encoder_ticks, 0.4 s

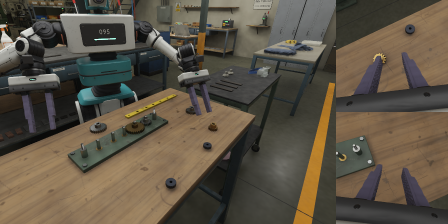R joints 41 59 -35 128 -131 95 56, 486 -303 111, 52 -8 -85, -14 -99 0, 44. L joints 45 39 -35 104 -144 89 37, 603 262 88, 57 1 -82, 2 -100 0, 44. Torso joints 379. Base. Camera 1112 -204 443, -76 44 -48, 49 87 2
2509,2719,1653,3501,556,3130,2686,44,2554,2486,1650,3230,415,3059,2466,44,379,0,0,2048

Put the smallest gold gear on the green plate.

2509,2719,1653,3501,556,3130,2686,44,2560,2502,1661,3176,402,3037,2468,44,379,0,0,2048
